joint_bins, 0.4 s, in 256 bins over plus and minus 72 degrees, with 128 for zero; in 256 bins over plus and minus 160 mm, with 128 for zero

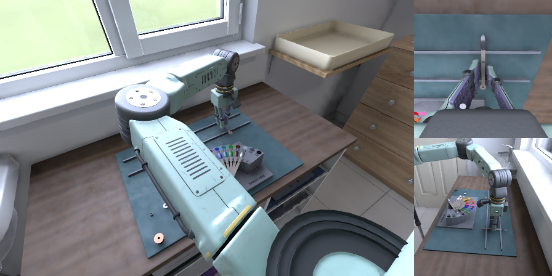R joints -11 100 98 81 79 84 115, 741 -291 43, 0 0 -100, -7 -100 0, 14. Torso joints 609. Base. Camera 273 91 546, 60 -38 -70, -57 -82 -3

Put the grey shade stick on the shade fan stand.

128 127 129 128 129 127 128 31 128 128 128 128
